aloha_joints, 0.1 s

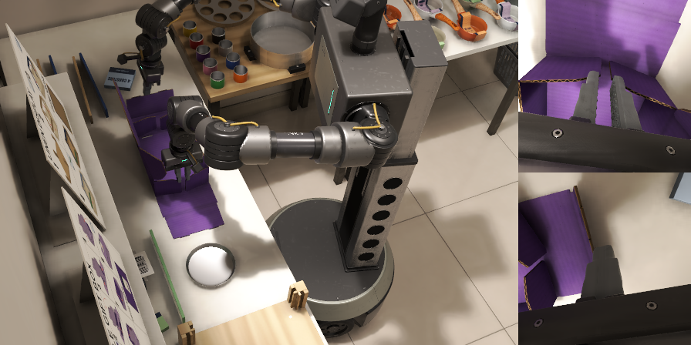R joints 93 30 -104 76 -72 1 -57, 632 -279 84, 14 3 -99, 23 -97 1, 0. L joints 99 6 -115 87 -66 11 93, 540 77 77, 0 1 -100, 98 22 1, 15. Torso joints 712. Base. Camera 580 1293 1675, -13 -60 -79, -99 14 6
[1.736, 0.113, -2.016, 1.518, -1.160, 0.184, 1.628, 0.14, 1.624, 0.527, -1.814, 1.331, -1.259, 0.015, -0.991, 0.00, 0.712, 0.000, 0.000, 0.000]

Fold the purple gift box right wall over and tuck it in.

[1.713, 0.110, -2.028, 1.492, -1.143, 0.179, 1.609, 0.16, 1.618, 0.516, -1.816, 1.307, -1.254, 0.024, -1.002, 0.00, 0.711, 0.000, 0.000, 0.000]
